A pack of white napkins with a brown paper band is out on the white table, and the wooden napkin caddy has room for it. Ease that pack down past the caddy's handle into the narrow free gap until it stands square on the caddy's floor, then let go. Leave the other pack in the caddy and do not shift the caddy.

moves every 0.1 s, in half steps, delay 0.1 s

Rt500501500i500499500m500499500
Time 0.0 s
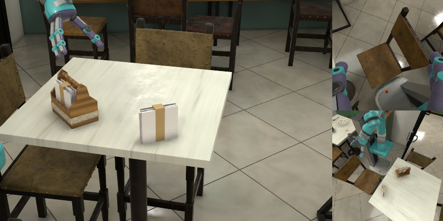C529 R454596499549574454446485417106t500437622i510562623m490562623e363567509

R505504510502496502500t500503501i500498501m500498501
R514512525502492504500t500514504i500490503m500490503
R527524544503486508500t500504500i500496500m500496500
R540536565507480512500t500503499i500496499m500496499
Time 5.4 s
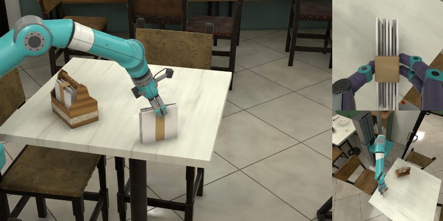C529 R496673567533591526543510410024t500481622i510520623m490520623e418601530

R500458500e500462500
R500448500e498456500
R500452500e500458500
R500456500e500460500
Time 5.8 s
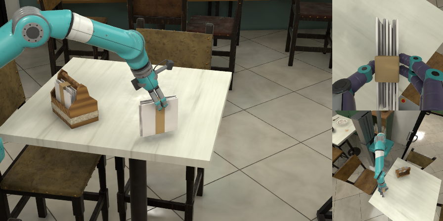C529 R496665567533591526543510410024t500481622i510520623m490520623e418594530

R500462500e502462500
R500462500e502462500
R500462500e502460500
R500464500e502460500
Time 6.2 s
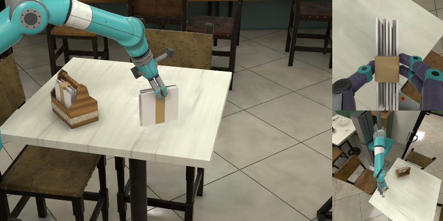C529 R496655567533591526543510410024t500481622i510520623m490520623e418584530

R498472500e504462500
Re504478500
R500496500
hold
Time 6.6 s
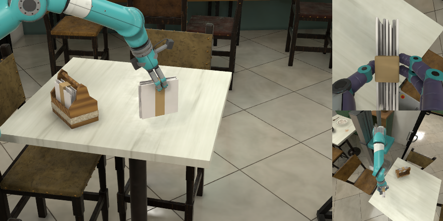C529 R496651567533591526543510410024t500481622i510520623m490520623e418579530

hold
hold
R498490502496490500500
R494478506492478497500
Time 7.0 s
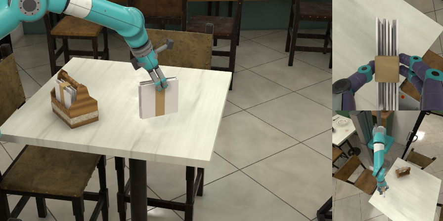C529 R496650567533591526544509411024t500481622i510520623m490520623e418579530

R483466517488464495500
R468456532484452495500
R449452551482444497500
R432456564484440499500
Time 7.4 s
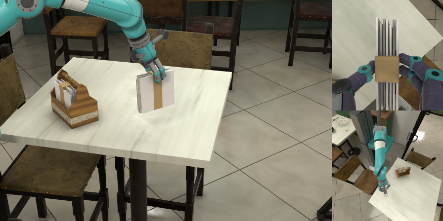C529 R492644571530592526564501423024t500481622i510520623m490520623e416576531

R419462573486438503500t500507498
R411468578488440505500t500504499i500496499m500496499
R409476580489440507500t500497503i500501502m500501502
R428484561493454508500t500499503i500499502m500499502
